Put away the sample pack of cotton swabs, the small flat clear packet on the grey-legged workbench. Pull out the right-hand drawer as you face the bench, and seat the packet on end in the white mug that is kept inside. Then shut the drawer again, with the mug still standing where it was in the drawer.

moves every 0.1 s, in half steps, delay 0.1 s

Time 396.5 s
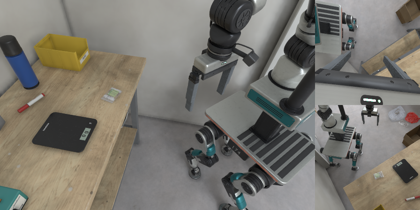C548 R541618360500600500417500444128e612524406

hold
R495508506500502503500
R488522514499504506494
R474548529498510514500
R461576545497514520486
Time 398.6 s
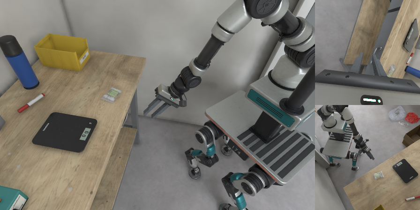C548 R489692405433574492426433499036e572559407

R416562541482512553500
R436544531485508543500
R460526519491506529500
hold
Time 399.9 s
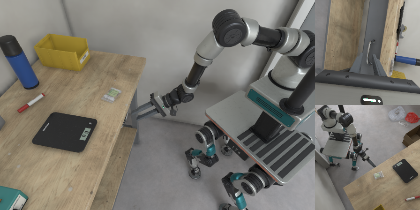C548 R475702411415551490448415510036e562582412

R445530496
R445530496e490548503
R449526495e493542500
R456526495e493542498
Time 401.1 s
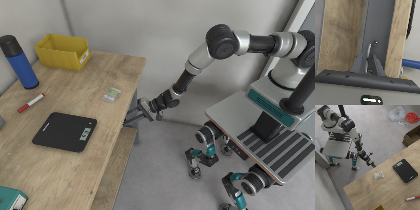C548 R460710410415551490448415510013e559595413

hold
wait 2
R510504497
R522504496
R543504491
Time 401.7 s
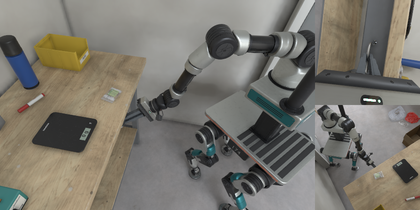C548 R460710410414551490448415510012e559595413

R568504488
R600504481502498496500
R624504477500498493500e512454472
R637504474498498487500
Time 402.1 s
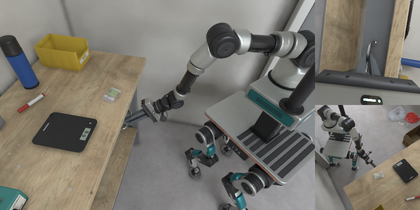C548 R470710408414550490449415511012e560590410

R643506472497498480500
R653506473496498471500
R659508471496498464500e522426489
R662508471495498459500e526422491
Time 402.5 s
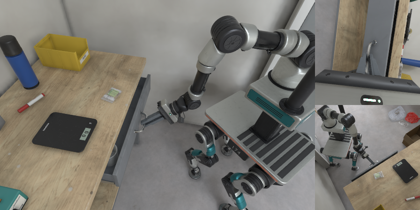C548 R489710404418556488443419512012e562584408

R665508472495498456500e527424493
R666508470496498454500e529428499
R668510472496498454500e527434500
R669510471495498452500e527440503
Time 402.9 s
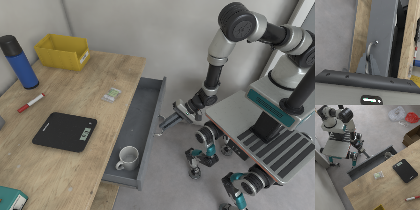C548 R517711399433573485426435515012e567569408

R668510472496498454500
R657510475497498455500
R642510478498498460500
R611510483499498468500
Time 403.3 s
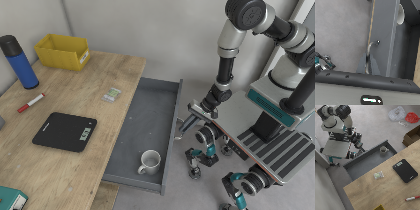C548 R541711394451585481413454518012e570562409

R583510489500498476500
R554508496
R530508500503496488500
R518508501
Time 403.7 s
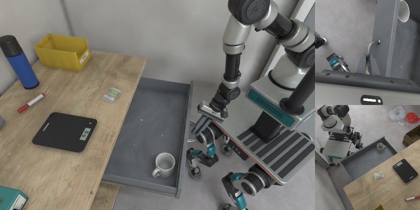C548 R552711392459589480409463519012e571560410

hold
hold
hold
R515502504504496495524
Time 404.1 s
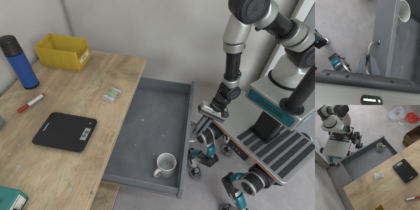C548 R553711392460589480409464519012e571560410

R518492507
R519466509502498496500e527458500
R517436510502500496500
R517406510502502493500
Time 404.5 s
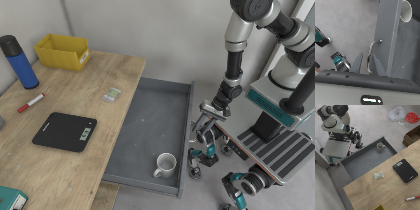C548 R556707393463591480408466517036e574555411

R507384510502504489500
R485374513501508482500
R460376519504512475500
R427390529503514470500
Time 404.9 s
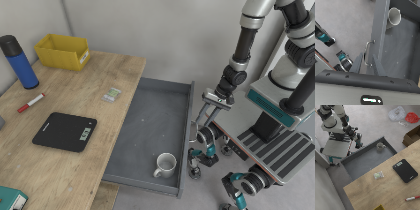C548 R556690395468593482406472520036e587540415

R401406537502514472506
R381428547498516474500
R369444551496516478513
R362458551493516483500e455542567
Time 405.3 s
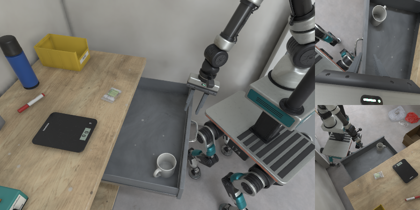C548 R537674402482597485405487529055e596532430

R357466552489516488514
R355472556484516495500
R354474557480518500513
R352476558475518506500
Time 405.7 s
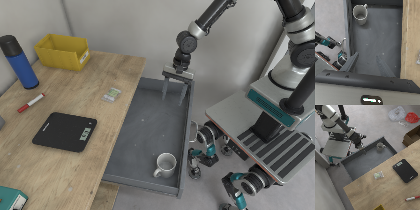C548 R514669410486597479408495538082e587541441

R352476561468520511508
R351478564463520517500
R352482568459522522500
R351484571454522529500
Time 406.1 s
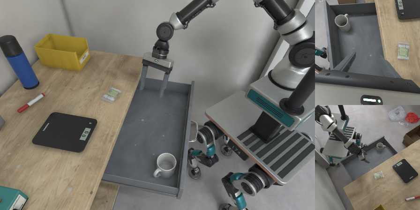C548 R490666420477590463413498549090e581555454

R351490571452522533500
R352496568450524534500e482650597
R358506559450522534500
R376520541457520529500
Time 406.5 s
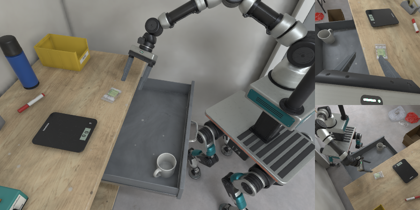C548 R469664430460575447419498558090e578571466

R398530520466516525500
R428534500477512516500
R453530490485508511500
R476520490
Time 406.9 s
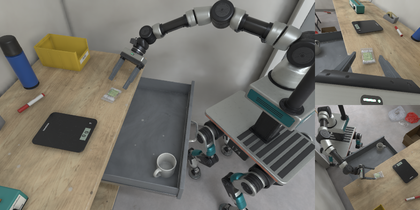C548 R452669434447558438424500565090e573598470

hold
hold
hold
hold
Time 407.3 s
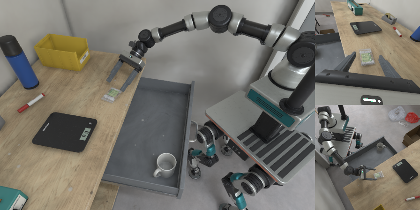C548 R451670433446556438425500566090e572600469

hold
R496508498
R493518498
R488534494
R488544494
R490544493
